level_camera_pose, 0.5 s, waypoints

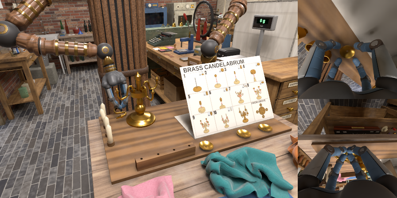R -162 457 870, 23 93 -27, 88 -32 -35, 8, tips 0 -16 178, 12 -2 178, -1 12 178, -15 1 179. L 282 477 925, 0 100 0, 44 0 -90, 64, tips 0 41 179, 42 0 179, 0 -42 179, -41 0 179. Base. Camera 515, -2 44 90, 100 4 0
R460614468523593473588468465008t500500500i500500500m500500500r500500500 L570619481500600500544500410064t500500500i500500500m500500500r500500500 B500500500

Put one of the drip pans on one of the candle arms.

R460613467523593472588468465000t500520487i472503480m506471479r529493481 Li501500499
